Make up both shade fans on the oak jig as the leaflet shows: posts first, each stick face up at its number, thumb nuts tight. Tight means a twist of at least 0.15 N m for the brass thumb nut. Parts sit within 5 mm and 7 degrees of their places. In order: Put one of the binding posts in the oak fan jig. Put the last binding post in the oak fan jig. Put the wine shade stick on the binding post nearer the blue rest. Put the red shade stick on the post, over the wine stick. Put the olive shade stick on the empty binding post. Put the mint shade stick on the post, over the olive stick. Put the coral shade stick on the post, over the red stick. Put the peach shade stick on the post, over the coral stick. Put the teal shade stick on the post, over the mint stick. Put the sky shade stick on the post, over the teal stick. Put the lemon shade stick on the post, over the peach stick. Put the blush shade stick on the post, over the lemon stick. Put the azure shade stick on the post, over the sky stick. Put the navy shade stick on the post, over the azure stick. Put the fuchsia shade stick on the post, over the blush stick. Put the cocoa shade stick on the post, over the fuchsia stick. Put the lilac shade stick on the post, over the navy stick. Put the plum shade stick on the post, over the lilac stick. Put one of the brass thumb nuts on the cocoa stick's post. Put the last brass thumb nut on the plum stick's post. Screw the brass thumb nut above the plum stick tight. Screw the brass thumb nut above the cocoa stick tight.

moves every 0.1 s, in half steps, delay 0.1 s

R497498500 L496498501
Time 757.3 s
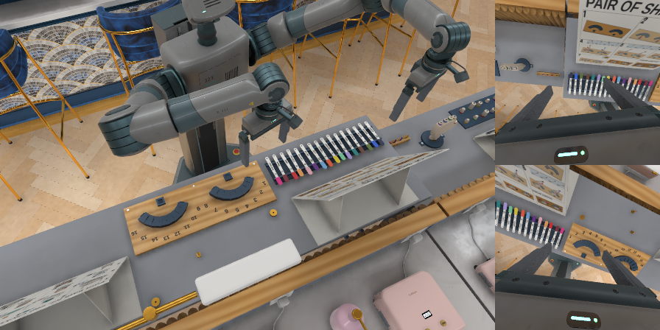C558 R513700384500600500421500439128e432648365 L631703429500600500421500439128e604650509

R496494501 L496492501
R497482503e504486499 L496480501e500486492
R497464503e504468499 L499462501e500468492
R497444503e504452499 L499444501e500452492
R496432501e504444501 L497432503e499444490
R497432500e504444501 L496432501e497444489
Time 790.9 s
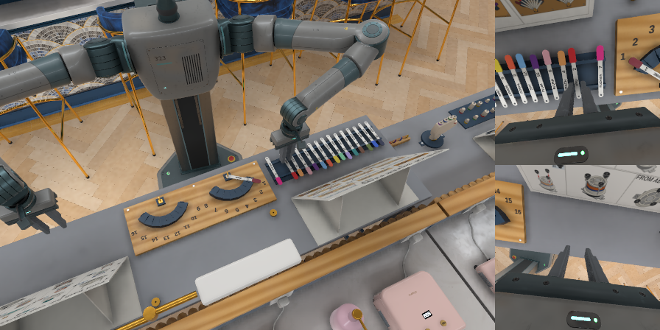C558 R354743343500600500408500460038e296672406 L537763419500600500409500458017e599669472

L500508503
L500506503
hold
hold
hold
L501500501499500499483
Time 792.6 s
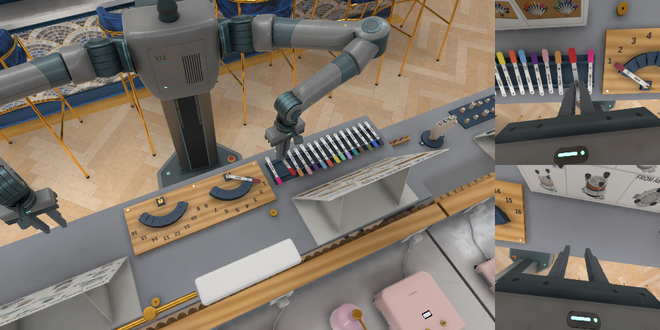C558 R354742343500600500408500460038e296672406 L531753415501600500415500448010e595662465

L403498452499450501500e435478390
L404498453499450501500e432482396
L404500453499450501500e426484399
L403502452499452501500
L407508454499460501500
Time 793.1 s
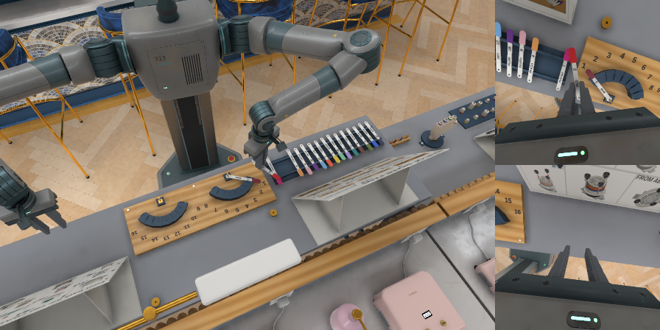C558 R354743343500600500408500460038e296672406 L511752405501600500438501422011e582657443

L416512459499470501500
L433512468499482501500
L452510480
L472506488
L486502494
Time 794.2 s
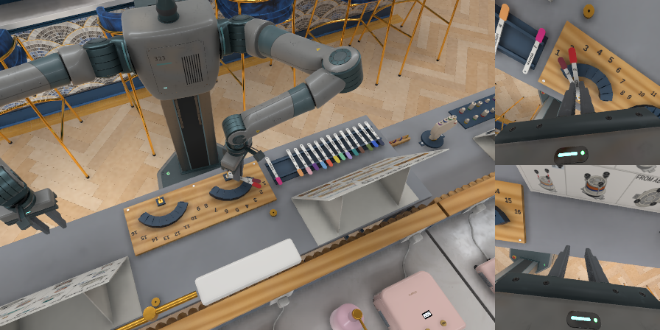C558 R354743343500600500408500460038e296672406 L493755395500600500455500411010e567657425

L486502514
L489502511
L494504508
L497504506
L500508503
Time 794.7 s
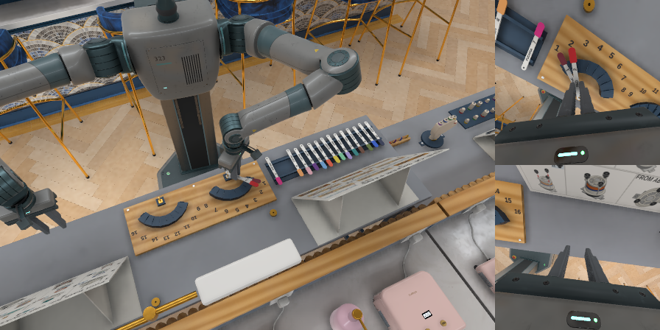C558 R354743343500600500408500460038e296672406 L491756397500600500455500411010e565657424

L500508503
hold
hold
L503500503
L503500503
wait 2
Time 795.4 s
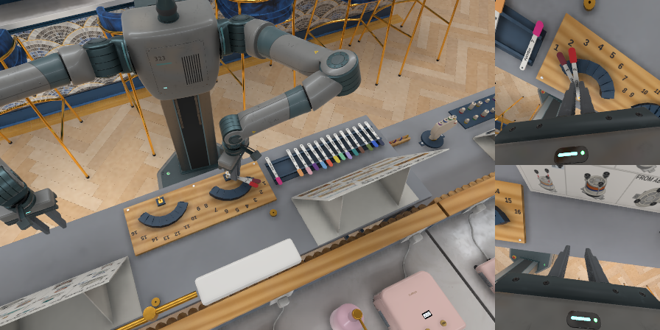C558 R354743343500600500408500460038e296672406 L491757397500600500455500411010e565659424

hold
L500506503
L500514503e493506493
L500522503
L501524501
L503520503
L503516503500500500510
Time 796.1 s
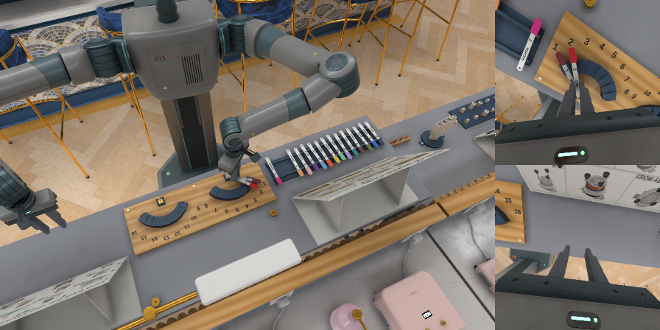C558 R354743343500600500408500460038e296672406 L490760397500600500455500411010e564660423

L501508504500500500507
L500502503
L501482501
L507462504
L531444515499502501500
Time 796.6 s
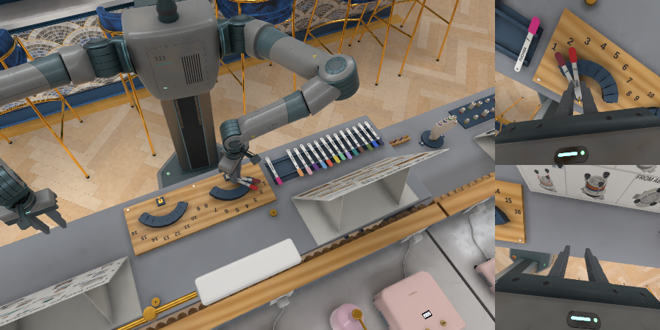C558 R354743343500600500408500460038e296672406 L490762397500600500455500411017e564661422

L558442528500506500500
L591456542500510500500e578480586
L617476554500516500500e592494606
L631490560500520500500e600508623
L636496563500522500500e597518634
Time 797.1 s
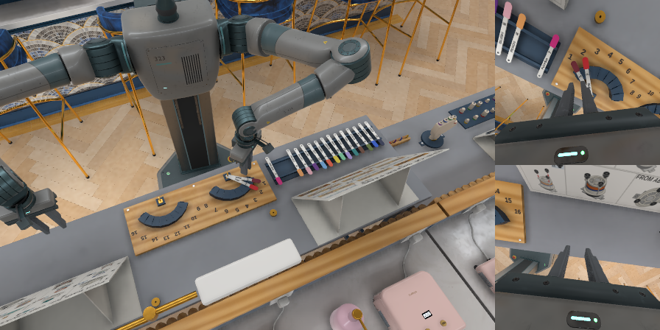C558 R354743343500600500408500460038e296672406 L500753401500600500452500412017e576656435

L636498563501524499500
L636498563501524499500
L636500563501526499500
L636500563501528499500
L639500563501528499500e553544658
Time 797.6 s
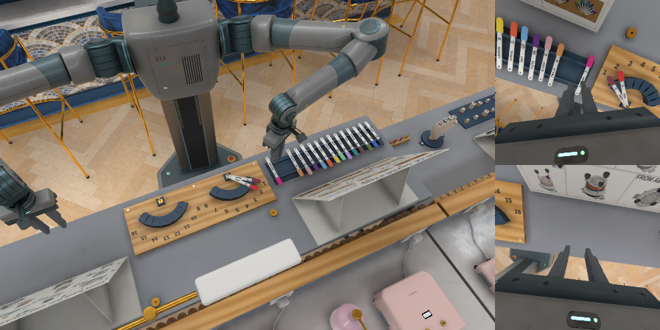C558 R354743343500600500408500460038e296672406 L530752414499600500437499422017e595662465

L639498563501528499500e539548652
L638498561500528497500e529552650
L638500561500528497500e519566643
L638500561500528497500e510568636
L638498561501526499500
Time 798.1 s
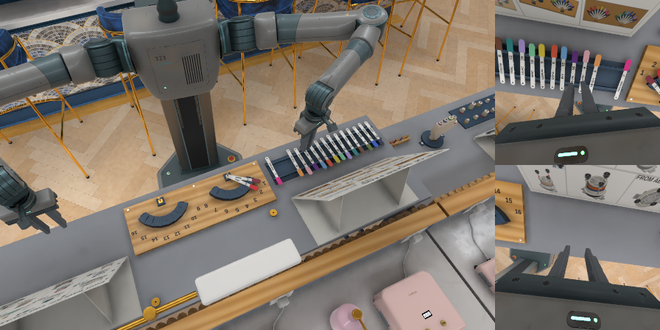C558 R354743343500600500408500460038e296672406 L555752425499600500424499435017e603673498

L639498563501526499500
L638498561501524499500
L639502563500522497500
L636506560500520497500
L629516558500514497500
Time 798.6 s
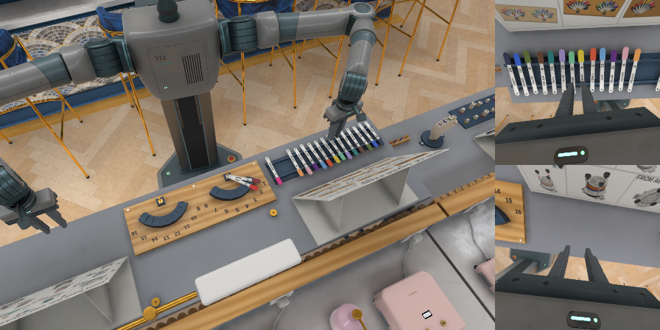C558 R354743343500600500408500460038e296672405 L586752439499600500413499451017e602686523

L617526551500510497500
L597534542
L577536534
L556532523e496510510
L539524517e497512506
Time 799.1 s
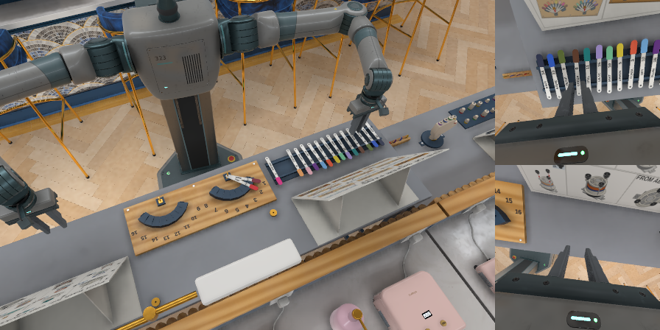C558 R354743343500600500408500460038e297672405 L608758449499600499409499458017e599691534

L521514510
hold
hold
hold
hold
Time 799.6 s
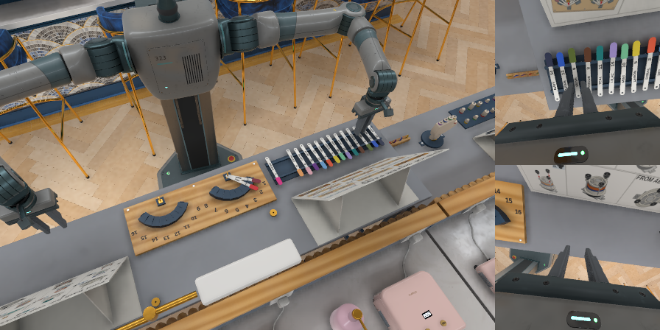C558 R354743343500600500408500460038e297672405 L613762451500600500409500458017e599693535

hold
hold
L499498501
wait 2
L500502500
L501506501
L501510501
L500512503
L500510503
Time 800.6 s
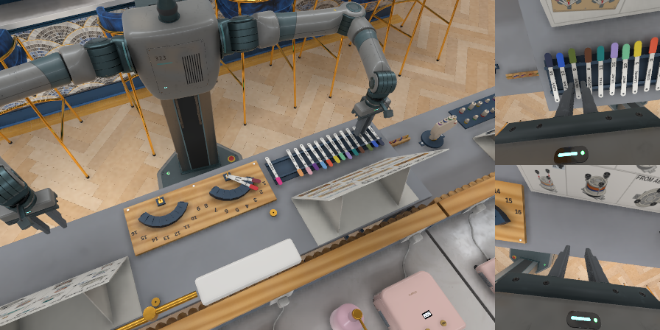C558 R354743343500600500408500460038e297672405 L613763451500600500409500458017e599693535

L499508501
hold
L499502501
hold
L499500501500500500483
hold
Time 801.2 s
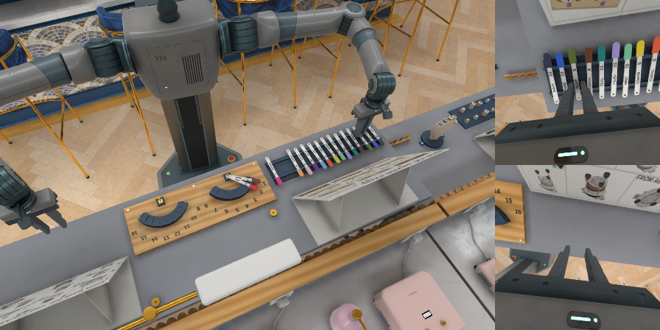C558 R354743343500600500408500460038e297672405 L613764451500600500409500458017e599693535

hold
hold
L500496503
L500480503
L496460501
L479438493
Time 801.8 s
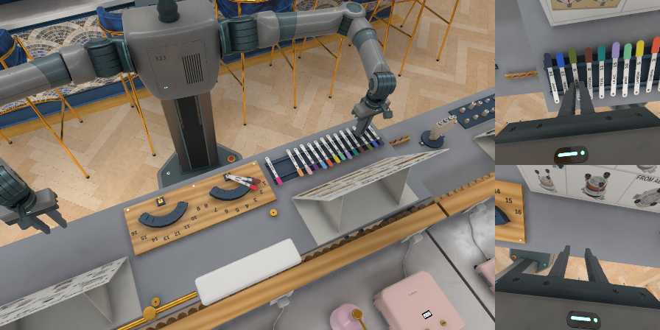C558 R354743343500600500408500460038e297672405 L614763451500600500409500458010e599693535

L455428482
L420442469
L390464456503498500500
L372486449501494501500
L364494443501488501500
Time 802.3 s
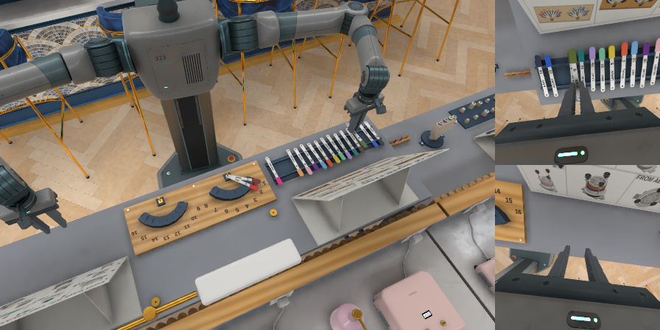C558 R354743343500600500408500460038e297672405 L603753446501600500410501457010e600690532

L362498444500482503500
L361498443499480501500e513452404
L359500444499478501500e511446391
L361498443499476501500e507440381
L361498443500474503500
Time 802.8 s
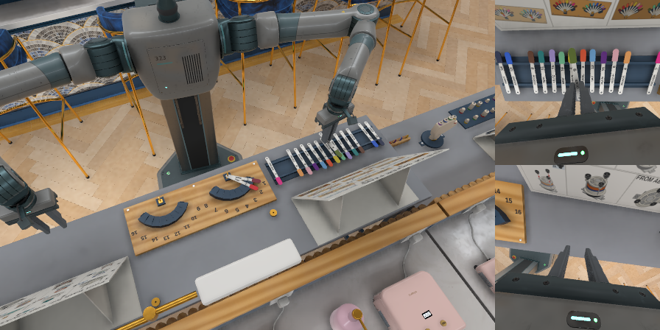C558 R354743343500600500408500460038e297672405 L573752433501600500416501446010e603681514

L361500443500474503500
L361500443500474503500
L359500444497472503500e471450344
L359498444497470503500e460452341
L361498443497470503500e448452341
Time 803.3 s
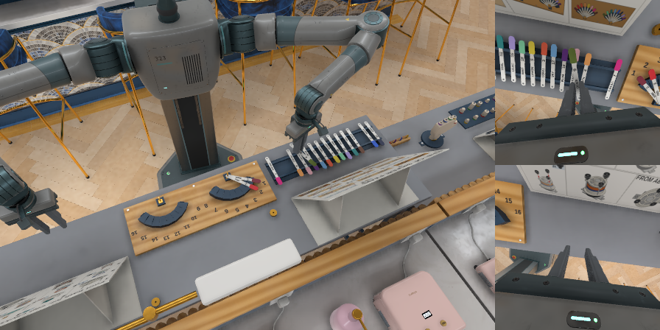C558 R354743343500600500408500460038e297672405 L545752421501600501427501432010e602670486

L361500443500470503500
L361500443500470503500
L361500443499470501500
L362500444499470501500e406474352
L362498444497470503500
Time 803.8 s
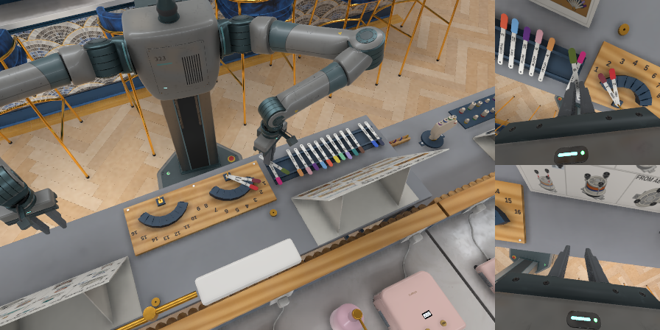C558 R354743343500600500408500460038e296672406 L518753409501600501443501418010e589662453

L362498444497472503500
L364500443499472501500
L364500443499472501500e381492387
L364498443499474501500e377492397
L362498444499474501500e375496406
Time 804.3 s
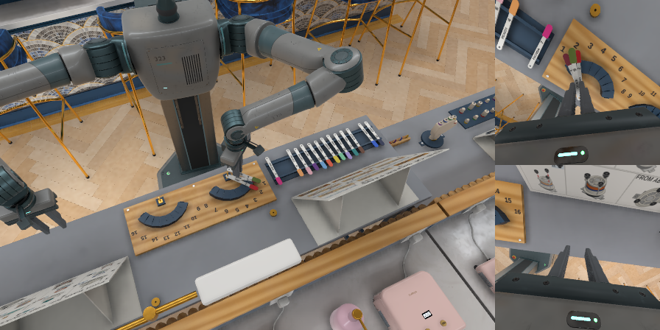C558 R354743343500600500408500460038e296672406 L490753397501600501461501408010e567658426

L364498446499476501500e377500416
L364500446499478501500e375510423
L365498444497480503500e374510433
L365500444499482501500e372512440
L372500446499486501500e376512450
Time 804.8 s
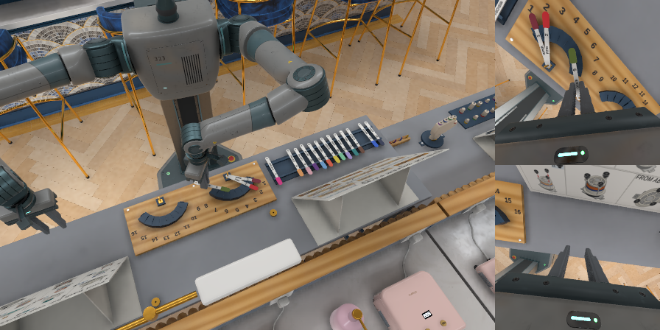C558 R354743343500600500408500460038e296672406 L462753385501600501476501403010e541658408

L383504452
L402508459
L418510468
L440510475
L458508485
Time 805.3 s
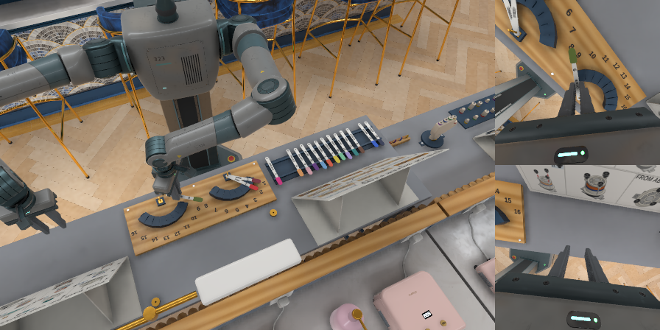C558 R354743343500600500408500460038e296672406 L440754375501600501481501402010e519661400

L477504491
hold
L497500500499500501500
hold
hold
hold
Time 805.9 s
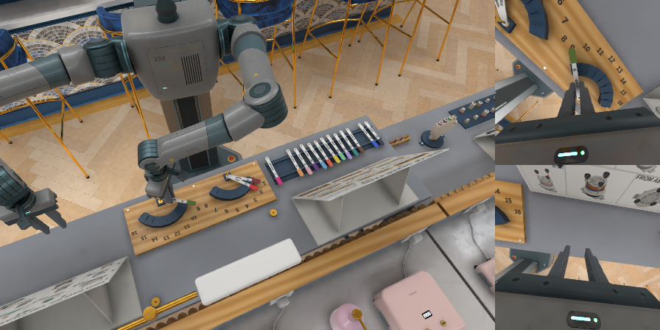C558 R354743343500600500408500460038e296672406 L436755373500600500481500402010e513663398

hold
L503498503
L504498504
L506498506
L504498504
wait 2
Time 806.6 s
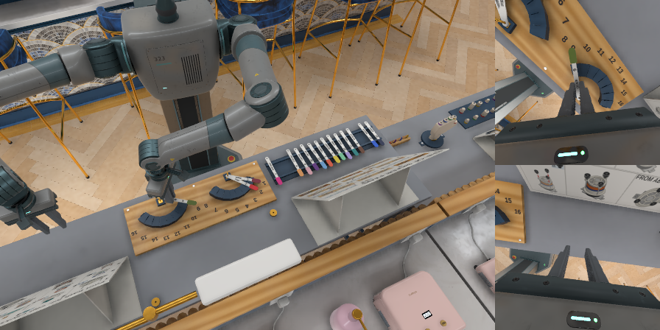C558 R354743343500600500408500460038e296672406 L436755373500600500481500402010e514663398

L494498503
L487498504
L484500504
L486500505
L493502504
L497504503
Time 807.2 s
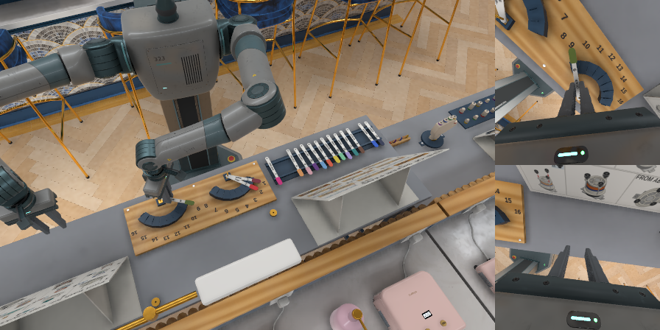C558 R354743343500600500408500460038e296672406 L434756374500600500481500402010e512663398

L500506503
L503508503
L501506504
hold
hold
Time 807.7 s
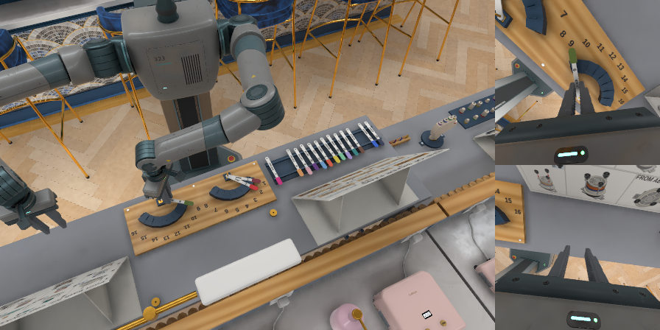C558 R354743343500600500408500460038e296672406 L433757374500600500481500402010e511664398

hold
L501508501
L501516501
L501524501
L501524501
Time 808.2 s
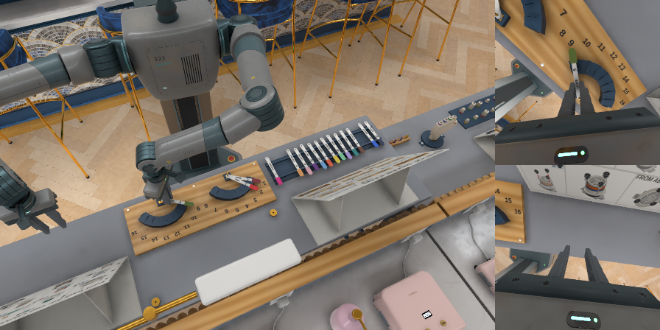C558 R354743343500600500408500460038e296672406 L433759374500600500481500402010e511665397

L503522503
L503516503500500500510
L501510504500500500507
hold
hold
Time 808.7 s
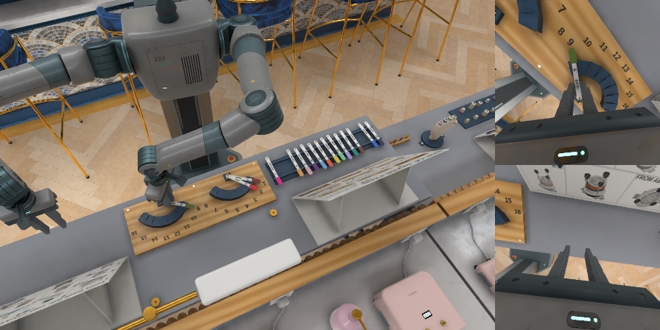C558 R354743343500600500408500460038e296672406 L433763374500600500481500402017e511668397

L501496501
L501480501e496488501
L507460504e503472506
L527442513
L552438525500504500500
L586452539500510500500
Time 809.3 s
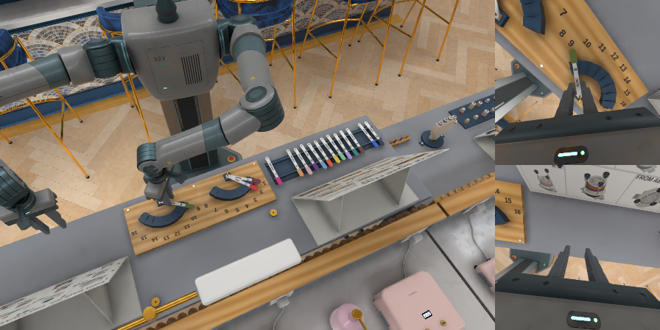C558 R354743343500600500408500460038e296672406 L434758374500600500481500402017e512664398

L612472550500516500500
L628488557500520500500e624484538
L634496560500522500500e625488546
L635498561500524500500e628492554
L636500563501528499500e629498561
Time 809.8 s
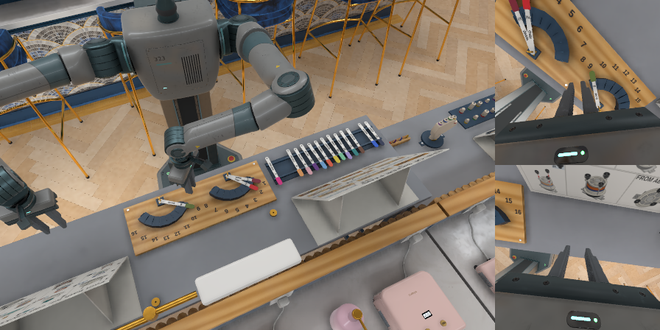C558 R354743343500600500408500460038e296672406 L455752383500600499471499404017e534658405

L636500563501530499500e625502568
L636498563501530499500e625504577
L635498561501530499500e621506584
L635498561501532499500e619508594
L635500561501532499500e616510602
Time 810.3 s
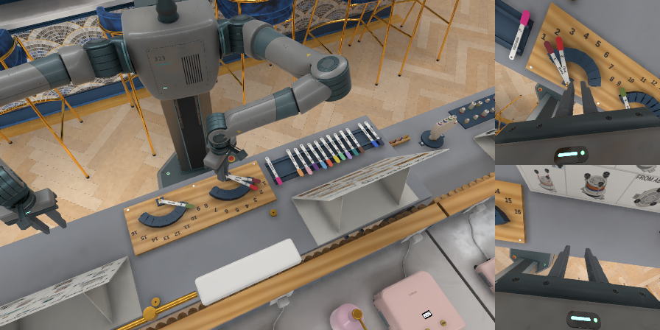C558 R354743343500600500408500460038e296672406 L483752395500600499452499412017e560658420

L635500561501532499500e612512612
L635500561501532499500e610516622
L635498561501534499500e602520630
L635498561501534499500e594522637
L635498561501532499500e584524644
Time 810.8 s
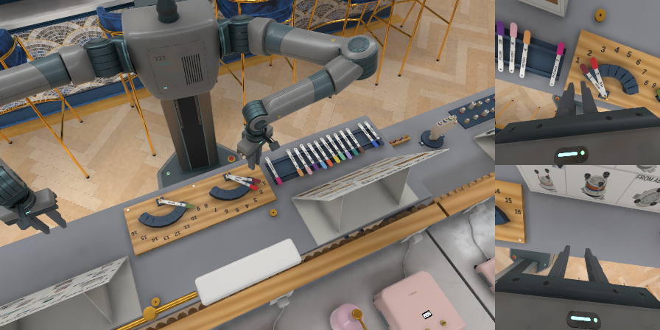C558 R354743343500600500408500460038e296672406 L507753406499600499435499424017e583660444

L635498561501532499500
L635500561501530499500
L635500561500530497500
L635500561500528497500
L635498561500526497500
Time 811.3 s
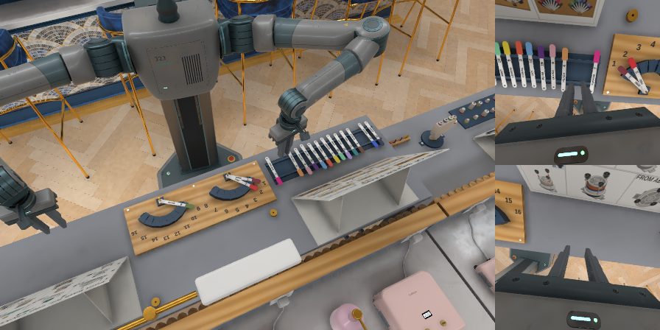C558 R354743343500600500408500460038e296672406 L534752418499600500420499441017e599667476

L635498561501524499500e522546649
L634502560501522499500e512550639
L632508558501520499500e504552627
L624520555501514499500e497550612
L612528550500508497500
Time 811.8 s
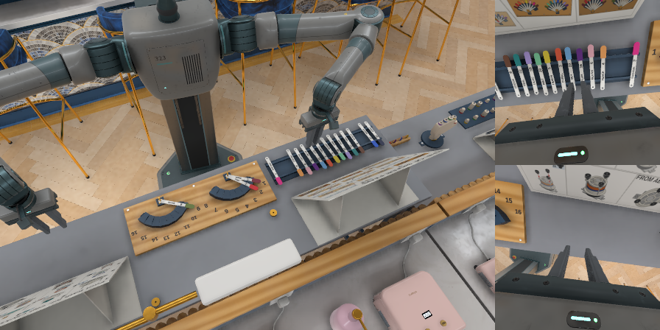C558 R354743343500600500408500460038e296672406 L562753430499600500410499456017e604678507

L596534541
L576536532
L553532523
L535524516
L521514510
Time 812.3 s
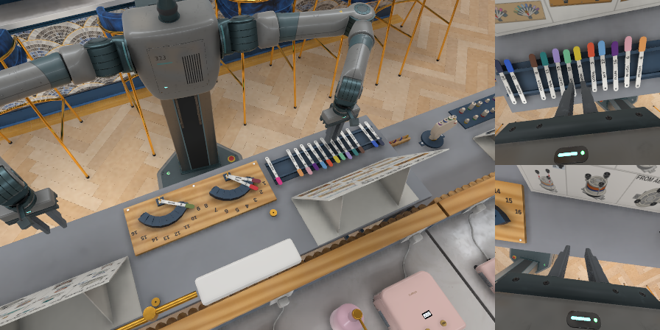C558 R354743343500600500408500460038e297672405 L582759439499600500408499461017e602686522

hold
hold
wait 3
L497498503
L496498501
hold
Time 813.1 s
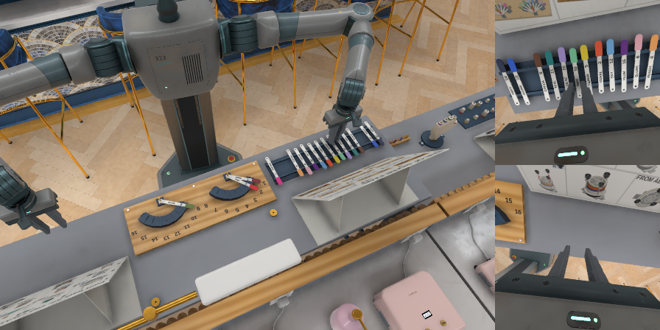C558 R354743343500600500408500460038e297672405 L586762440500600500408500460017e602687524

L497498500
hold
hold
hold
L499504501
L497508503
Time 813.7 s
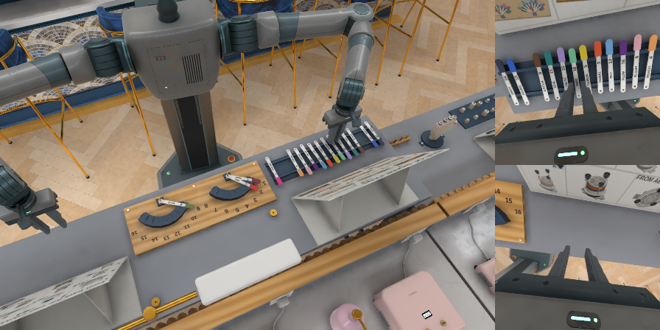C558 R354743343500600500408500460038e297672405 L585762440500600500408500460017e602687524

L497510503
L499510501
L500510503
L500508503
L500506503
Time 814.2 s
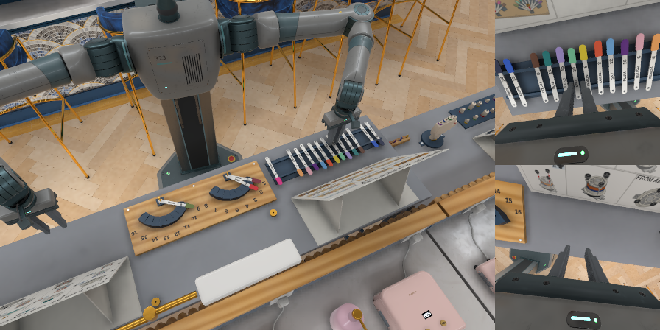C558 R354743343500600500408500460038e297672405 L585764440500600500408500460017e602687523

hold
hold
L499500501500500500483
hold
hold
hold
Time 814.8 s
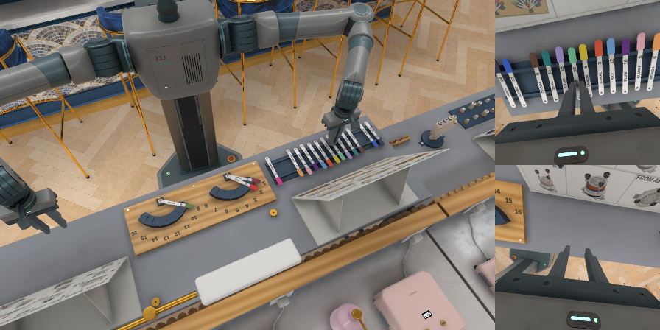C558 R354743343500600500408500460038e297672405 L585764440500600500408500460010e602687523

L500496503
L500480503
L497460500
L482438493
L459428484
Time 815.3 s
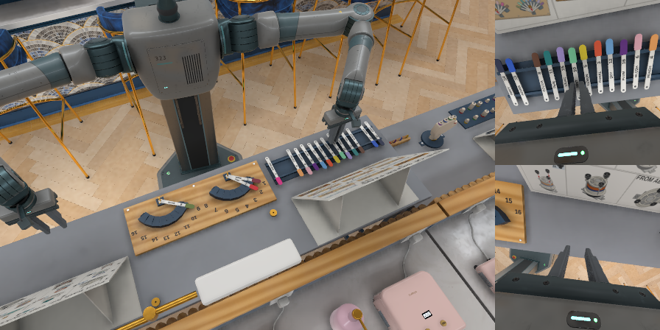C558 R354743343500600500408500460038e297672405 L585761440500600500408500460010e602687524

L427444468500498500500
L396466453501496501500
L376486445501492501500e509442383
L368494442500488503500e502436370
L366496443499484501500e493438361
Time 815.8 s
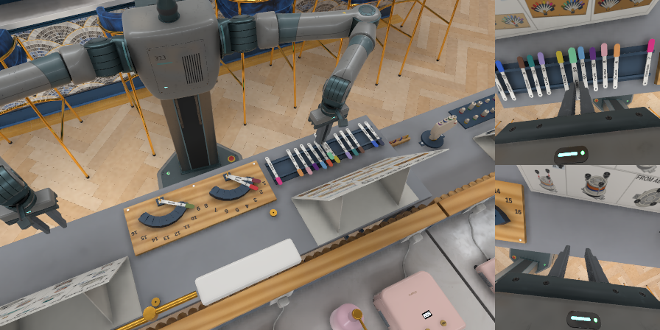C558 R354743343500600500408500460038e297672405 L568753432501600501409501458010e604680511

L366498443499482501500e485444353
L365498442499480501500e477446347
L365500442499480501500
L365500442500478503500
L365500442500478503500
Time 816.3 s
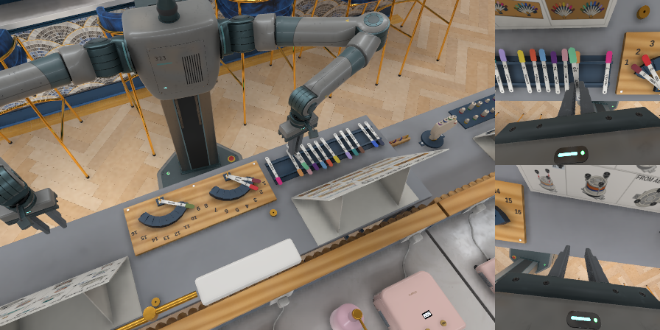C558 R354743343500600500408500460038e297672405 L541752419501600500416501446010e601668481

L365500442500476503500e431464344
L365498442499476501500
L365498442499474501500
L366498440499474501500
L366500440497474503500
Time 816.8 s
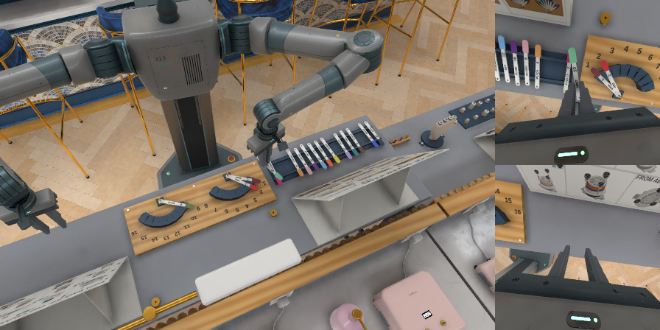C558 R354743343500600500408500460038e296672406 L514752407501600501426501433010e587661449

L366500440497476503500e393490378
L368500442499476501500e386490385
L366498443499476501500e384492395
L366498443499478501500e382496405
L368498442499478501500e380502414
